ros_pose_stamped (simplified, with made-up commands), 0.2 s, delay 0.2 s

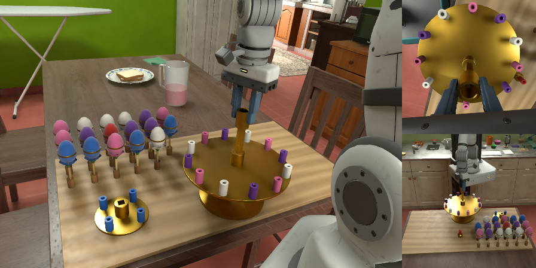R 387 -229 250, 0 0 -100, 100 0 0, 31. Base. Camera 77 297 535, 55 -68 -49, -75 -66 7
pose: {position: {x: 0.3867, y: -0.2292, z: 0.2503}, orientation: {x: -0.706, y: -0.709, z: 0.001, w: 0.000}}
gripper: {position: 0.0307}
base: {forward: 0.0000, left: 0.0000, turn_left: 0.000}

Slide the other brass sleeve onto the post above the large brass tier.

pose: {position: {x: 0.3867, y: -0.2294, z: 0.1924}, orientation: {x: -0.706, y: -0.709, z: 0.001, w: 0.000}}
gripper: {position: 0.0001}
base: {forward: 0.0002, left: 0.0000, turn_left: 0.000}
